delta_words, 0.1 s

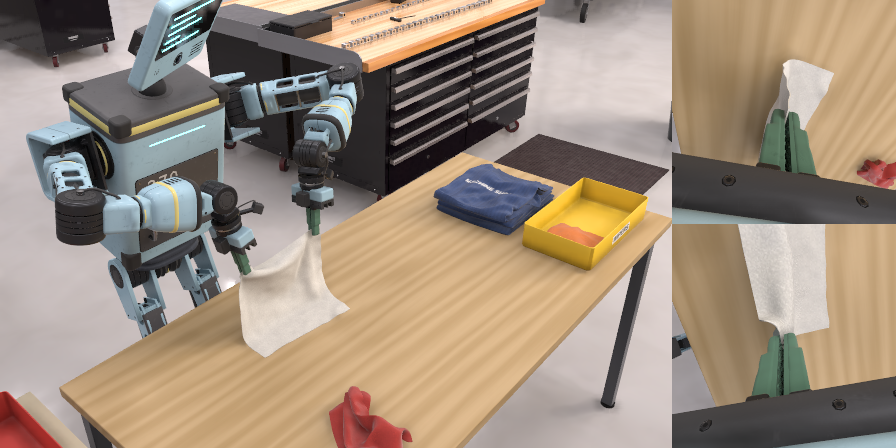R -245 944 1394, 20 98 5, 74 -12 -67, 3. L -80 944 1568, 1 98 -19, 73 -14 -67, 2. Base. Camera 1138, -1 51 86, 100 2 0

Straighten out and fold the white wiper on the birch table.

R left 16 down 16 away 13 tipaway 0 open 3 L left 16 down 16 away 14 tipaway 0 close 2 B500500500
